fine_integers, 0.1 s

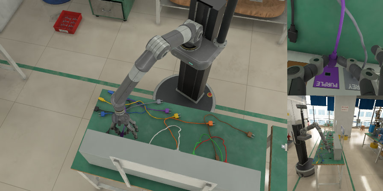R 746 -12 871, 29 25 -92, -59 80 3, 16, tips 0 -25 175, 30 88 179, 0 14 178, -30 88 179. Base. Camera 1091 554 2471, -35 -35 -87, -64 77 -5
74635,-1246,87115,-8596,26354,2072,1591,0,-2541,17495,3034,8825,17854,0,1380,17769,-3034,8825,17867,0,0,0

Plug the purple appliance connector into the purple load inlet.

76660,-189,86998,-8059,26534,2408,91,0,-885,16884,3034,9226,17727,0,-1127,16557,-3034,9208,17742,1,0,0
